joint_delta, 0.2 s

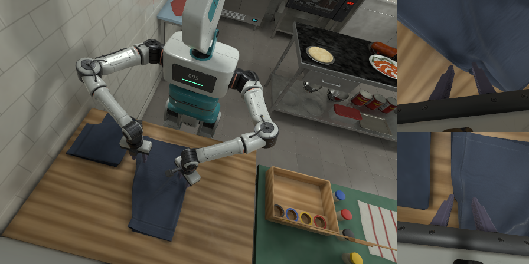R joints 97 32 -110 98 -86 73 -121, 465 -139 895, 0 0 -100, -9 100 0, 45. L joints 97 24 -110 87 -83 73 24, 496 111 896, 0 1 -100, -59 -81 0, 45. Torso joints 389. Base. Camera 808 140 1805, -56 -5 -83, -29 94 15

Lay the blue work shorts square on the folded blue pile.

R494483505459507503476500 L512500484511507488584500
